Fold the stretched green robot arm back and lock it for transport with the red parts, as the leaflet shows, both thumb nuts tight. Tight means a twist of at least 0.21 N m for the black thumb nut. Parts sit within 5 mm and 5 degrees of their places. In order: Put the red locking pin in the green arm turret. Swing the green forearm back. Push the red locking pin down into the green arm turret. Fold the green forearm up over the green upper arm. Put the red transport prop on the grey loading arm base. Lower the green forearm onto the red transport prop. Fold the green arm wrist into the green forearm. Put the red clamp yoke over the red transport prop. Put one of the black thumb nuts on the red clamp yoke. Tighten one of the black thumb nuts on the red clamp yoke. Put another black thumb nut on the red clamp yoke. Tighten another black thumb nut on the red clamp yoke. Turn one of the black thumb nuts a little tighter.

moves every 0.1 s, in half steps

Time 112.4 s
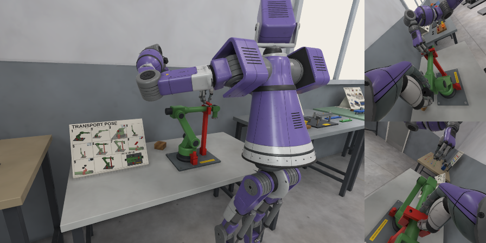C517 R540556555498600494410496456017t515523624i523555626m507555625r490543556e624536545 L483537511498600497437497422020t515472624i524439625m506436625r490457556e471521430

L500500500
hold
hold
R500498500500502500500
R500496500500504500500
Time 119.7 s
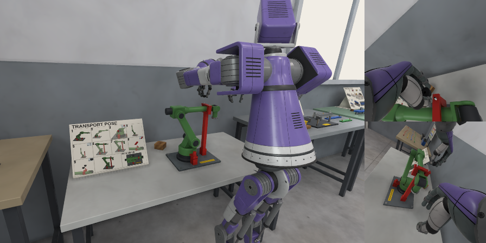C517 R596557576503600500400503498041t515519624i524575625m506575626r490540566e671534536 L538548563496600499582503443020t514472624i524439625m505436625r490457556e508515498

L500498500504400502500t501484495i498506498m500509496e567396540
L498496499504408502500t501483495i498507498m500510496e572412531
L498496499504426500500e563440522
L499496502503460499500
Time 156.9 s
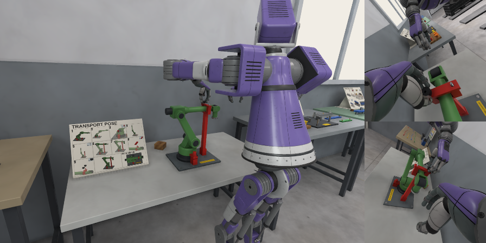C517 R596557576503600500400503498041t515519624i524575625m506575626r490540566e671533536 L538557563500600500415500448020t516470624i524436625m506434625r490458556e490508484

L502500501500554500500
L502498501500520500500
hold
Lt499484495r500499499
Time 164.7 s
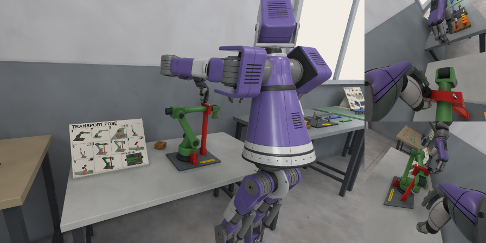C517 R596557576503600500400503498041t515519624i524575625m506575626r490540566e671534536 L538557563499600500457500410029t513475624i523431625m505431625r490457556e486502479

L502500501500408500500i500499500m501498500r500502506
L502500501500402500500t502501500r500502506
L502500501500392500500t501501500i500498500r500501505
L501498503500384500500r500500504e562494562
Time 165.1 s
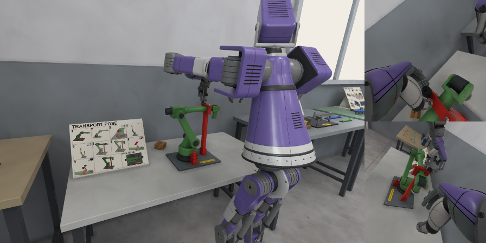C517 R596557576503600500400503498041t515519624i524575625m506575626r490540566e671534536 L538557563501600499526499404032t515476624i523430625m506429625r490460563e491500485

L501500503499384502500
L502500501499384502500e584502567
L503502499499384502500
L503500499499390502500e591506555
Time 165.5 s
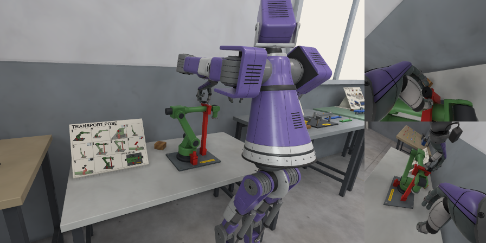C517 R596557576503600500400503498041t515519624i524575625m506575626r490540566e671534536 L538557563501600501589500453033t514477624i523429625m506429625r490460566e507501498

L501502498497394501500e590500548
L500500500497406501500
L501500498497414501500
L503500499499448502500
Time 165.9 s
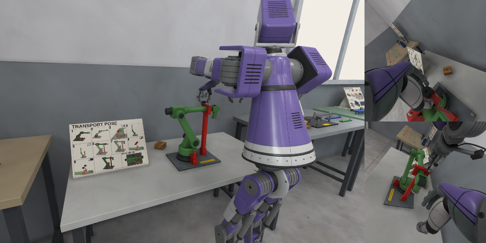C517 R596557576503600500400503498041t515519624i524575625m506575626r490540566e671534536 L538557563500600500598500521033t514477624i523429625m506429625r490460566e524502506

hold
L500500500500498500500
L498500499
Lt501499500i500501500m500502500
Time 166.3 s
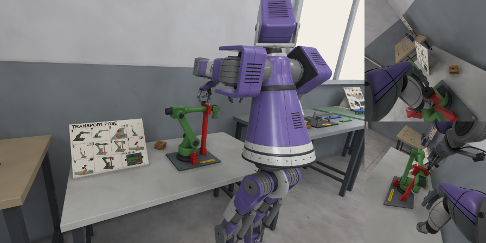C517 R596557576503600500400503498041t515519624i524575625m506575626r490540566e671534536 L538557563500600500595500530033t514477624i523429625m506429625r490460566e526503506

L500500500500502500500t501496500i500506500m500505500
L500500500500504500500i500509500
L500500500500512500500i500504500m500505500
L500500500500522500500t500502500m500505500e482488495
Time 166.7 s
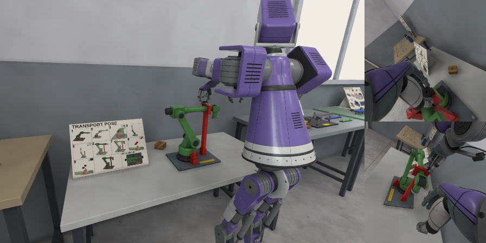C517 R596557576503600500400503498041t515519624i524575625m506575626r490540566e671534536 L538557563500600500597500526025t515474624i524435625m506434625r490460566e525503506

L500500500500540500500t500496499i500501499m500502499e470468489
L500500500500560500500t500489498i499505499m500503498r500500497
L500498500500582500500t501485496i499507498m500504497e439466470
L499500497498596499500t501485496i499508498m500505498r500500497
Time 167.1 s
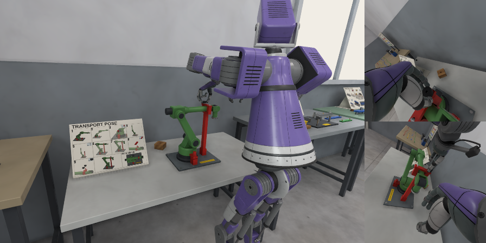C517 R596557576503600500400503498041t515519624i524575625m506575626r490540566e671534536 L539557563499600500599501486021t516472624i523435625m506437624r490459563e516497503

L499500497498606499500r500500497
L498500499501612498500t500486496i499510497m499506498
L500500500501614498500r500500497
L500500500501614498500r500500497
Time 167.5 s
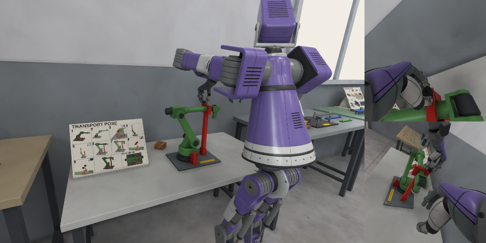C517 R596557576503600500400503498041t515519624i524575625m506575626r490540566e671534536 L538557563499600500560500420020t516471624i524435625m506437624r490459560e499495492

L500500500498614499500e433504438
L498500499498612499500r500499498
L498500499501602498500
L498500499502590496500
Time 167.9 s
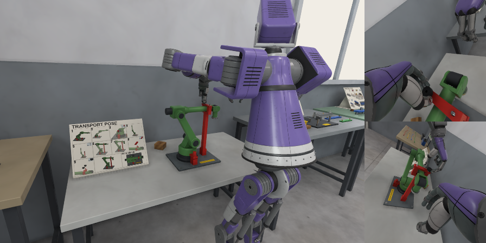C517 R596557576503600500400503498041t515519624i524575625m506575626r490540566e671534536 L538557563499600500486499401020t516471623i524435625m505437624r490459557e488497481

L498500499499582497500r500499499
L498500499498582499500
L500500500498582499500
L502500501501584498500e520560526
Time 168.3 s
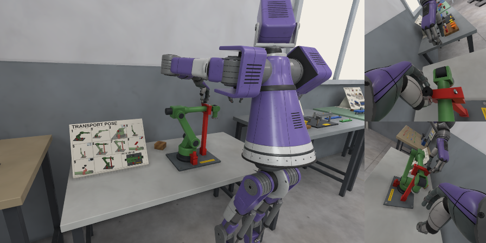C517 R596557576503600500400503498041t515519624i524575625m506575626r490540566e671534536 L538557563499600500433499426020t515471624i524435625m505437624r490458557e487503481

L502500501501588498500
L500500500501582498500
L501498498500552500500
Lt500487496m501506498r499499499
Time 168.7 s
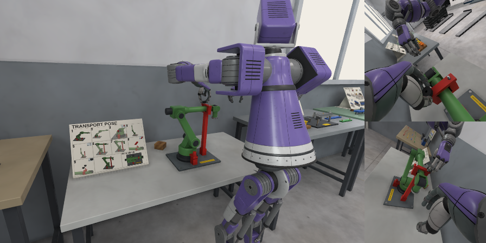C517 R596557576503600500400503498041t515519624i524575625m506575626r490540566e671534536 L538557563501600500405501469020t516471624i524436625m505437624r490458557e494511488

hold
L501500498
Lt500491498i499506499m500504499
Lt500498500i500501500m500501500
